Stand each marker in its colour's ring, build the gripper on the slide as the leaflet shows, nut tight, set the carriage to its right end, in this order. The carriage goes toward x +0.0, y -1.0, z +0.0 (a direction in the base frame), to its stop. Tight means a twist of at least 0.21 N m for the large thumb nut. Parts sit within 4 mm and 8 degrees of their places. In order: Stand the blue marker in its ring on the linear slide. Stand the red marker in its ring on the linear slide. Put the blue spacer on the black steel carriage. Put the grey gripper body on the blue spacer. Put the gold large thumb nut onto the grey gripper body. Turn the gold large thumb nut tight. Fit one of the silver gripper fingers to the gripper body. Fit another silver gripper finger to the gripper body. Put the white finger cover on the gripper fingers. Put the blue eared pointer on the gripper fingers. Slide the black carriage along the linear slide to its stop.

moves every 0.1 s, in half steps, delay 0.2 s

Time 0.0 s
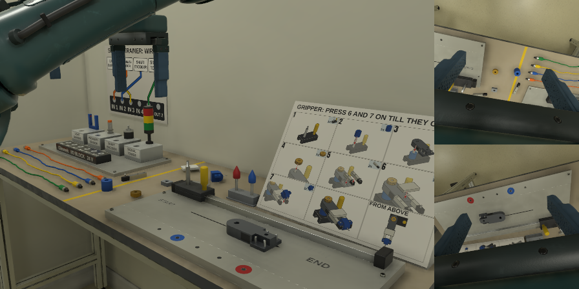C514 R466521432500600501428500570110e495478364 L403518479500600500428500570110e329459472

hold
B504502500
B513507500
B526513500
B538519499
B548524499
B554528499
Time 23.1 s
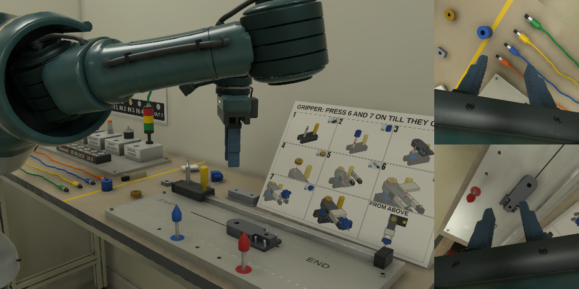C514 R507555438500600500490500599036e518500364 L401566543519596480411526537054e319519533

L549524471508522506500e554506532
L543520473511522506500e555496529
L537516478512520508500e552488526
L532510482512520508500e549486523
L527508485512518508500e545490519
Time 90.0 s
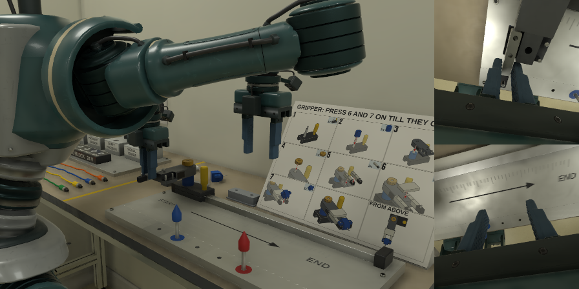C514 R522555453500600500573500432054e532499379 L457581494499600500572500431023e414522555

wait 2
L500482500500500500510
L498466501500498500500
L498460510500492500500
L495468525500484500500
L488484550500468500500
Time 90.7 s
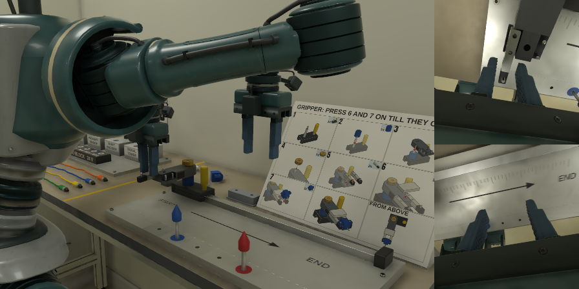C514 R522555453500600500573500432054e532499379 L457576494499600500573500432033e413520555

L482498574500452500500e427494529
L488510584500440500500e424500526
L503516582500432500500e441502517
L519518574500430500500e467504508
L532518567500430500500
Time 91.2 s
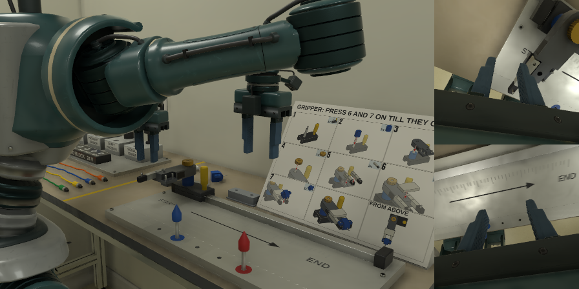C514 R522555453500600500573500432054e532498379 L454574510500600500594500465033e398518561

L543516558500430500500
L549516553502430499500
L553516549502430499500
L555516548502430499500
L558518548502432499500
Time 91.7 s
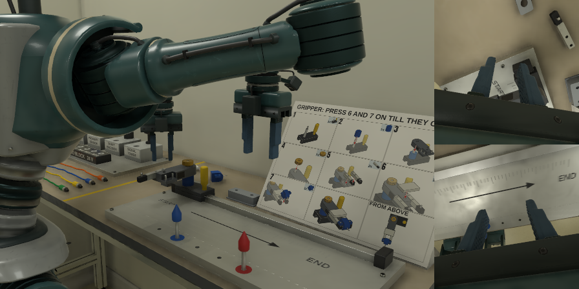C514 R522555453500600500573500432054e532499379 L464579526500600500596500528033e398521560

L559524550502432499500
L556536549502436499500e539514484
L551546543500444500500e538516483
L533546529500460500500
L517540514502474499500
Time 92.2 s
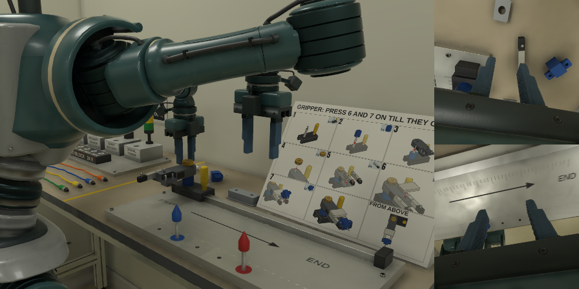C514 R523555453500600500573500432054e532498379 L479586539500600500562500578033e408525557

L505524503502488499500
hold
hold
L500500500
L500504500
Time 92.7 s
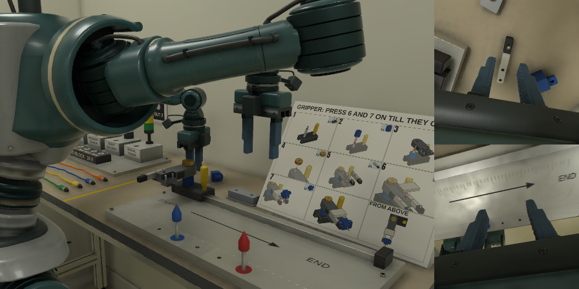C514 R522555453500600500573500432054e532498379 L483593542500600500548500587033e410528555

L502520499
L500536497500498500500
L500544497
L500542500
L500528500
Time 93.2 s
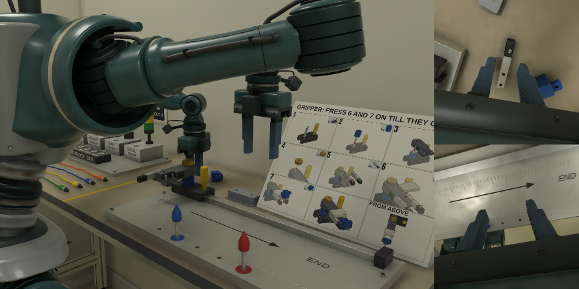C514 R522555453500600500573500432054e532498379 L483600541500600500548500588033e410531554

hold
L500500500
hold
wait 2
L500500500500500500468
hold
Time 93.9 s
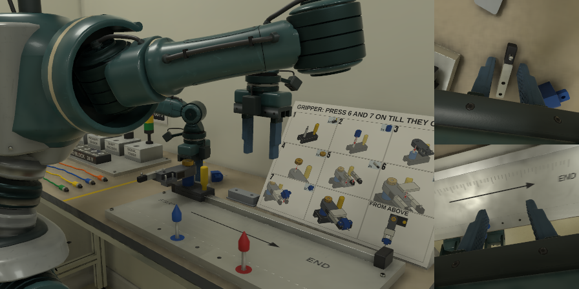C514 R522555453500600500573500432054e532498379 L483602541500600500548500588033e411533554

hold
hold
hold
hold
L500490500500498500500
L500472500500496500500
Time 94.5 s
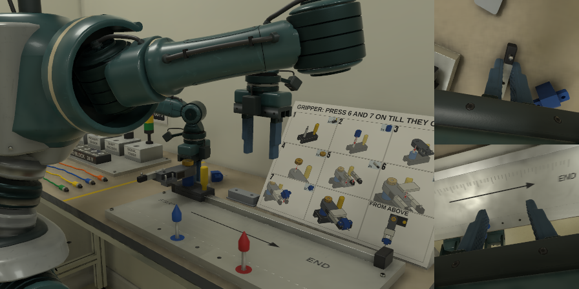C514 R522555453500600500573500432054e532498379 L483602541500600500548500588012e411533554

L500448500500488500500
L499424496500478500500e496460511
L498408489500468500500
L494400481500458500500
L488406465499452498500
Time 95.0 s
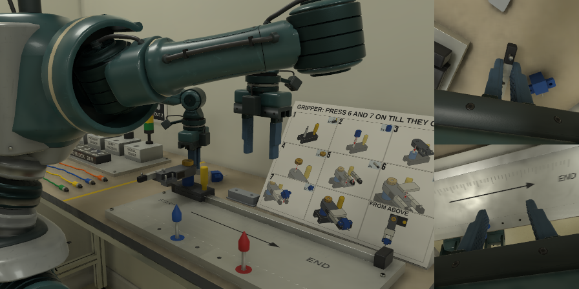C514 R522555453500600500573500432054e532498379 L482587540500600500534500594012e410525556

L481416448499448498500
L475438429500444500500
L469468413500440500500e509484498
L467490401498440501500
L466502400497442500500
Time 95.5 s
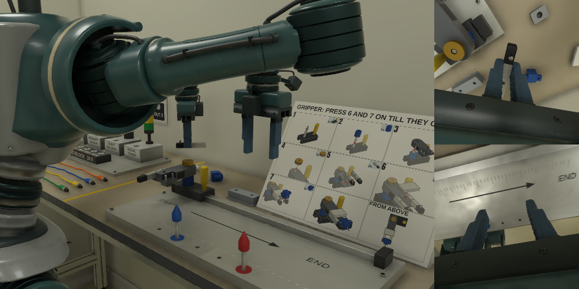C514 R522555453500600500573500432054e532499379 L477569525501600501486499599012e409518557

L467504398499444498500
L465506398499446498500
L464508401498452501500
L467510407498458501500
L474516424497468500500e534508478
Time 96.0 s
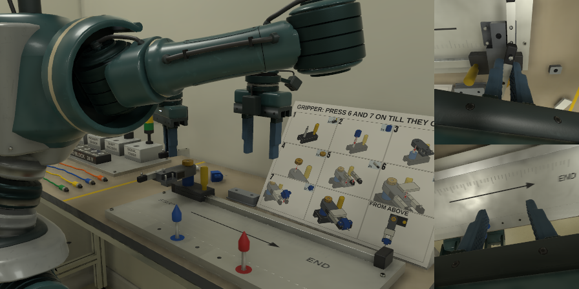C514 R522555453500600500573500432054e532499379 L468570499500600501441499581012e417521553

L484522448499480498500e522510486
L492518473500488500500
L495510488
L499502498
hold
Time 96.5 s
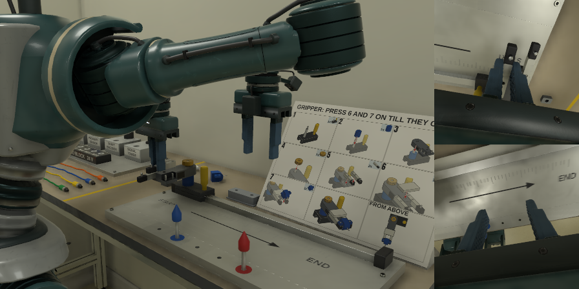C514 R522555453500600500573500432054e532499379 L463574487500600501428499569012e423524549

hold
L501510502498500501500
L501520504497500503500
L500524503
L498520501
L500520500
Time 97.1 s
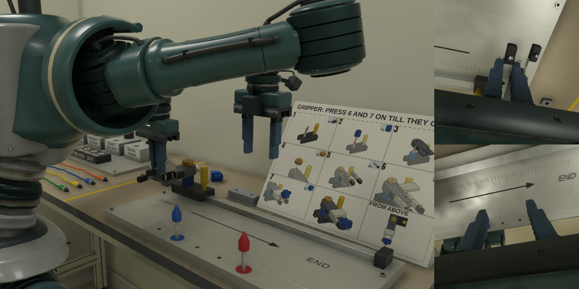C514 R522555453500600500573500432054e532499379 L464576488498600499428499569012e422526549

L500522500
L500516500
hold
hold
L500502500500500500511
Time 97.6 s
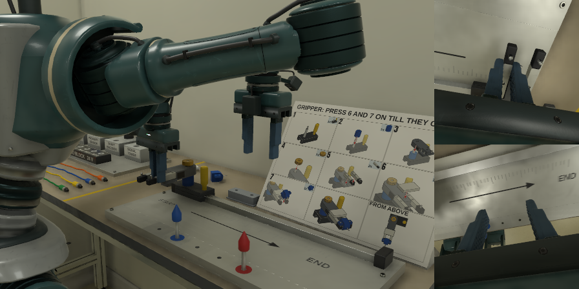C514 R522555453500600500573500432054e532499379 L463581487499600499428500570012e421528549

hold
hold
hold
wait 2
L501480502
L500458503500498500500
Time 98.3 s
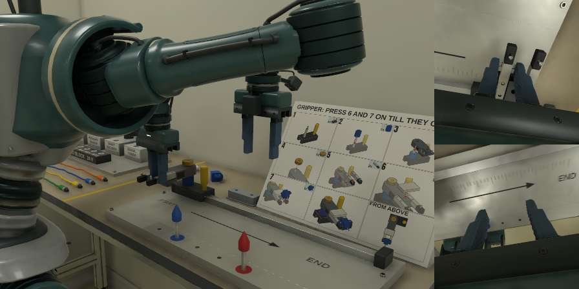C514 R522555453500600500573500432054e532499379 L463581487499600499428500570023e421528549

L501440510500494500500
L504436523500488500500
L508448554500482500500
L511470583500476500500
L513496600501470502500
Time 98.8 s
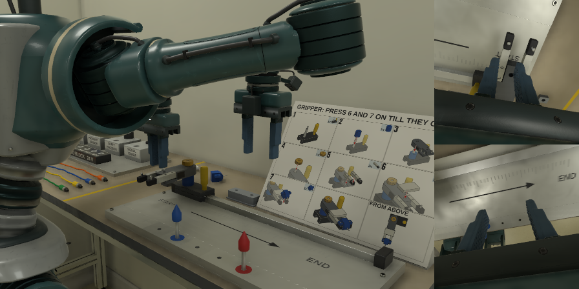C514 R522555453500600500573500432054e532499379 L464569491499600499424500565023e419521552

L515516609501466502500
L515528609500464500500
L514534607502462499500
L514534607502460499500e456504514
L515534606502458499500
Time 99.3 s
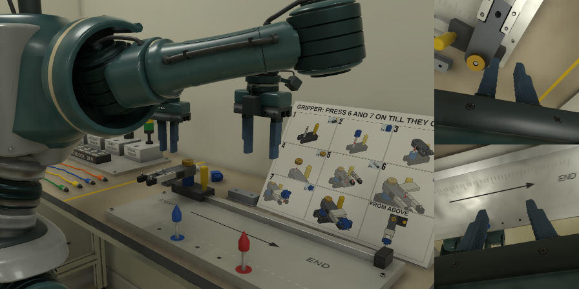C514 R522555453500600500573500432054e532499379 L468570518499600499409500541023e404522558

L515534606502458499500
L514536604503458500500
L515534606502460499500
L514534604502462499500
L513536603502464499500
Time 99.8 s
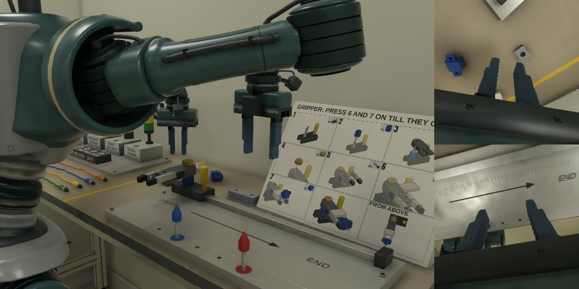C514 R522555453500600500573500432054e532498379 L472579545500600500400500504023e399525560

L514536602503466500500
L515538596502472499500
L514538586502478499500
L511536565502484499500e528508489
L509530540502490499500e525506492
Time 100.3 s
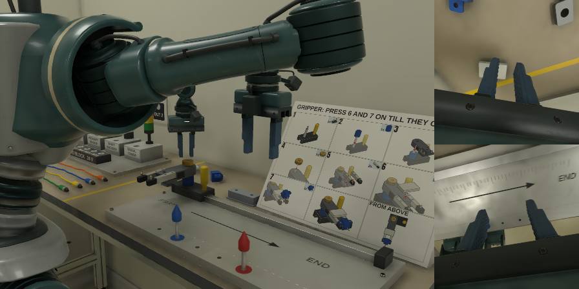C514 R523555453500600500573500432054e532498379 L475589572500600500404500474023e403529558

L504518517e513502497
hold
L502500499500500500500
hold
hold
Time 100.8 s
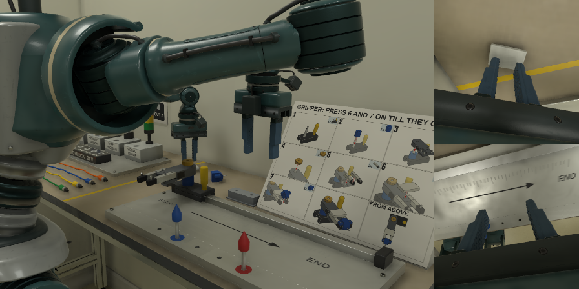C514 R522555453500600500573500432054e533498379 L476594580500600500405500468023e406529557

hold
hold
L500502500500500500540
L500506500500500500540
L502508499500500500540
L502508499500498500537
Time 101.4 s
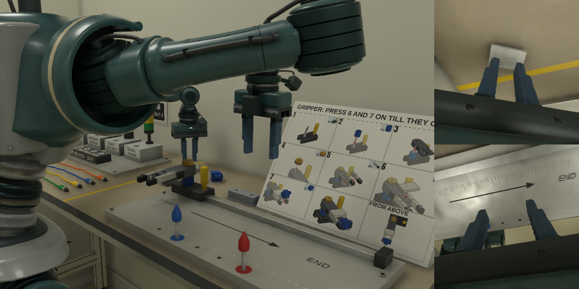C514 R522555453500600500573500432054e533498379 L477595579500600500405500467031e406529556

L500512497
L500520497
L500526497
L500528500
L500518500
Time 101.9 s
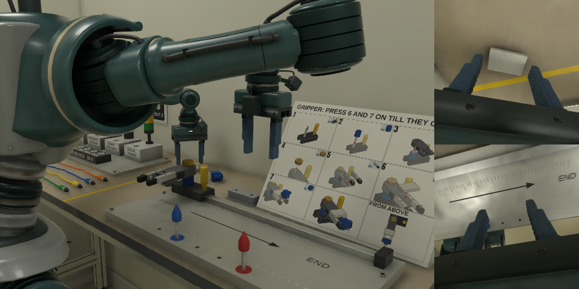C514 R522555453500600500573500432054e533498379 L477599579500600500406500466072e407531556

hold
hold
L500500500500500500460
L500500500500500500460
L500500500500500500460
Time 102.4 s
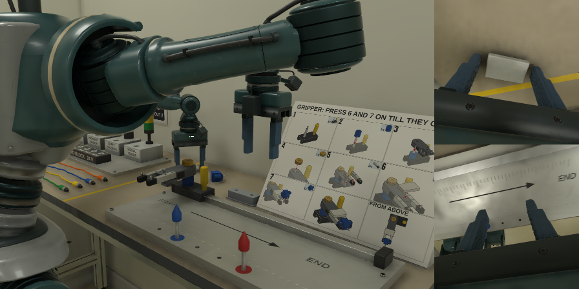C514 R522555453500600500573500432054e532498379 L477601579500600500406500466071e407533555

L500500500500500500460
L500500500500500500460
L500500500500500500490
L500496500500500500490
L500482500500500500490
L500464500500502500500
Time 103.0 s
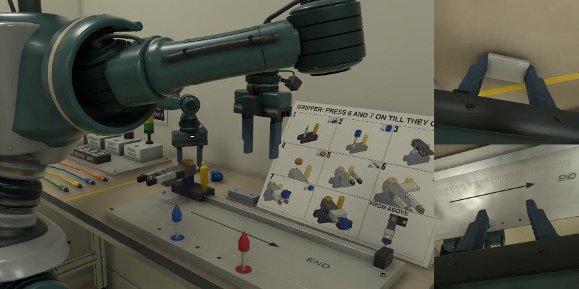C514 R522555453500600500573500432054e533498379 L477601579500600500406500466053e407533555

L498442489500508500500
L496426474500516500500
L494422447500524500500
L490432421500532500500e473468515
L487448403498538501500
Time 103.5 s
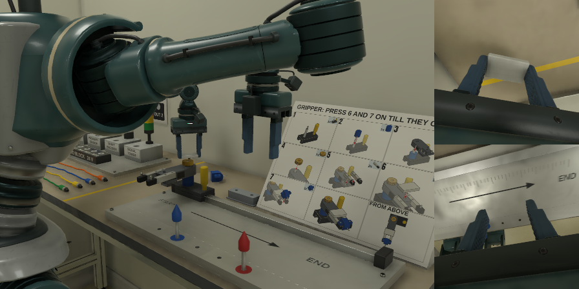C514 R522555453500600500573500432054e533498379 L476586573500600500403501477053e403527558

L488460394498540501500
L486470390498542501500
L488474389498546501500
L487474387498546501500
L487474387498546501500e520490496
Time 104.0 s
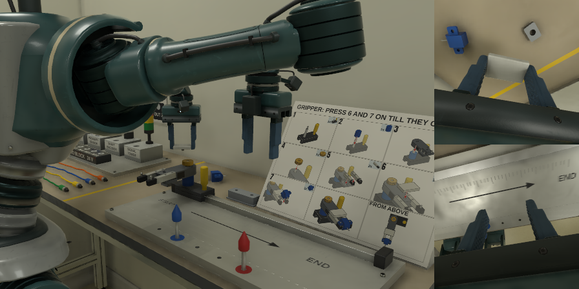C514 R522555453500600500573500432054e533498379 L472575546500600501401500514053e399523560

L485476388498546501500e524488495
L487478387498546501500e536490490
L487478387498542501500e544490486
L486482390500538500500
L486494396500532500500
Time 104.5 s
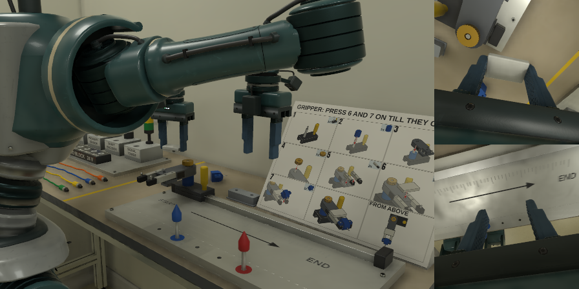C514 R522555453500600500573500432054e532498379 L469569517500600501415500552053e407520558

L488506404497526500500
L492522433497518500500
L495532464500512500500
L498524486500506500500
hold
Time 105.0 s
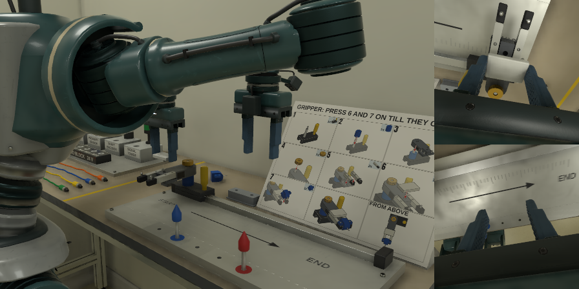C514 R522555453500600500573500432054e532498379 L466573496500600501428500570053e417523553

hold
hold
L500510503498500501500
L500518503498498501500
L500520503
L500516500
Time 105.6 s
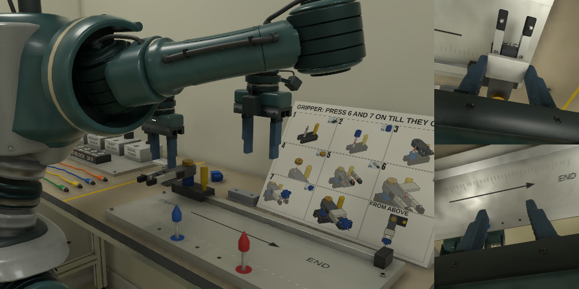C514 R522555453500600500573500432054e532498379 L466575496500600500428500569053e417524553

L500518500
L500520500
L500520500
L500524500
hold
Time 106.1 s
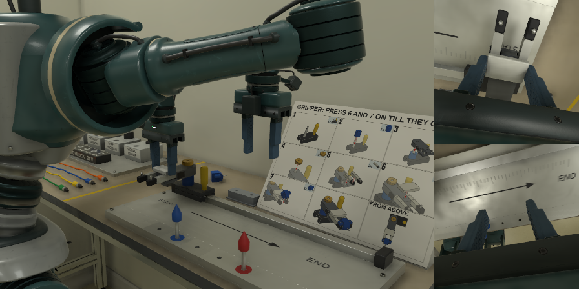C514 R522555453500600500573500432054e532498379 L466578496500600500428500569053e416526552

hold
L498516501
L498510501
L498502501
L500498500
L500496500
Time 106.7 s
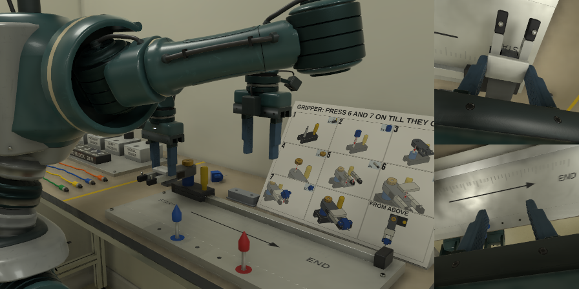C514 R522555453500600500573500432054e532499379 L466578496500600500428500569053e416526552

hold
hold
L500496500498500501514
hold
hold
hold
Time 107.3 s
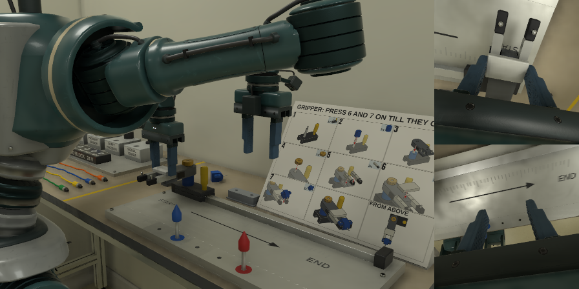C514 R522555453500600500573500432054e532498379 L466578496500600500428500569063e416526552

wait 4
L498502501
hold
hold
hold
L500480500500502500507
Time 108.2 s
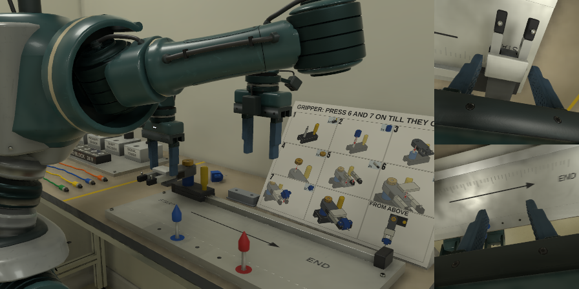C514 R522555453500600500573500432054e532498379 L466578496499600499428500569067e416526552

L503462503
L511454519500506500500
L524458543500510500500
L538474568500516500500
L547492584500520500500
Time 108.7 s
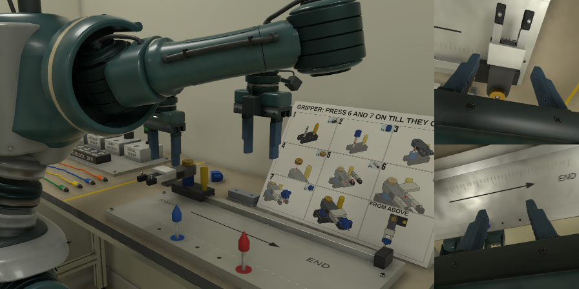C514 R522555453500600500573500432054e532498379 L469569502500600499432500573074e416522554

L552508593502524499500
L553514594502526499500e497490503
L553516592501528502500
L553516592503528500500
L553518592502528499500
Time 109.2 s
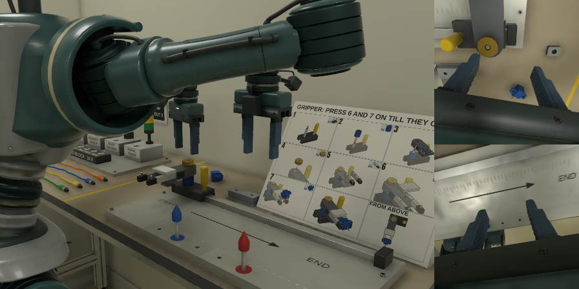C514 R522555453500600500573500432054e532499379 L481571524499600499448500585074e414520555

L550522591502528499500
L550528589502526499500
L547540578502524499500
L537558564502522499500
L527570546503518500500
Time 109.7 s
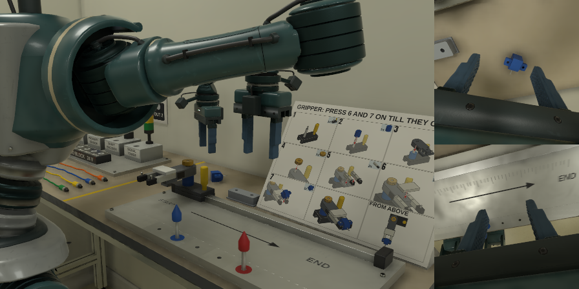C514 R522555453500600500573500432054e532499379 L494577547500600499470501595074e420522551

L515564527503512500500
L508550509500508500500
L504528502
hold
L500500500502500499500
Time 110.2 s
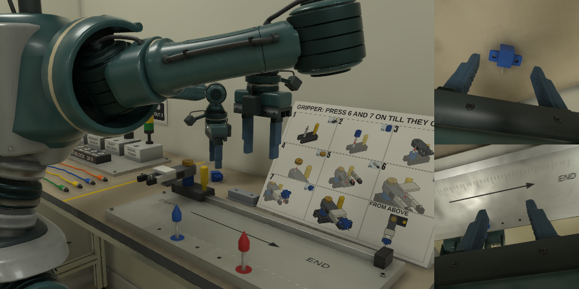C514 R522555453500600500573500432054e532499379 L498591554500600499480501598074e425528547

hold
hold
L502518499500498500500
L503536497500496500500e506510492
L502546496
